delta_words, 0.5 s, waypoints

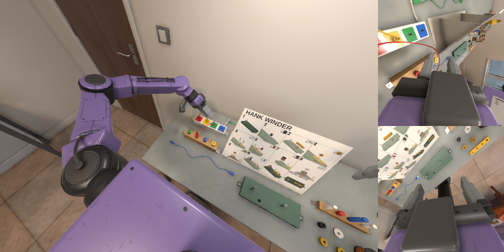R 455 328 33, 0 100 0, 48 0 -88, 94. L 108 525 439, 70 63 -34, 32 -69 -65, 36. Base. Camera 712, 0 82 57, 100 0 0

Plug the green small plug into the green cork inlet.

R right 0 L right 74 up 3 away 31 tipnear 28 ccw 31 tipleft 8 B500500500
